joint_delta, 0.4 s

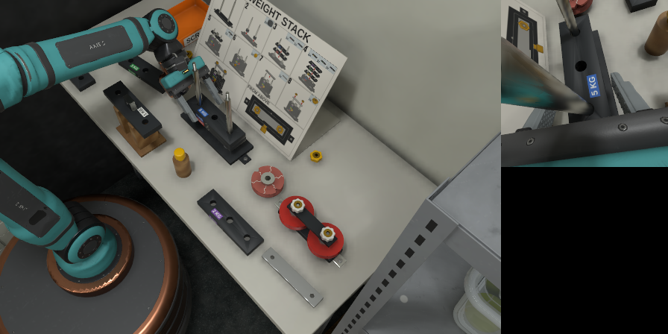R joints 14 -13 125 -47 80 -66, 427 -255 68, -26 -68 -68, -92 39 -4, 72. Camera -195 -677 1001, 47 22 -85, 43 -91 0

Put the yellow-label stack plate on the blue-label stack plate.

R491498491501514499500
